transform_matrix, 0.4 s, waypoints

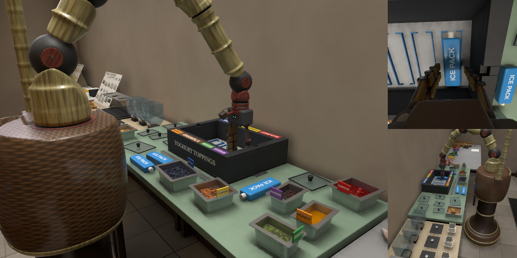R 619 -150 61, 0 1 -100, 0 -100 -1, 66. Base. Camera -120 -944 491, 53 80 -29, 83 -56 -3
matrix: 1.000 -0.001 0.002 0.619 -0.001 -1.000 0.005 -0.150 0.002 -0.005 -1.000 0.061; gripper: 0.066
base: 0.000 0.000 0.000

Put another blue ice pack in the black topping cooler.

matrix: 0.983 -0.182 0.001 0.615 -0.182 -0.983 0.001 -0.160 0.001 -0.001 -1.000 0.142
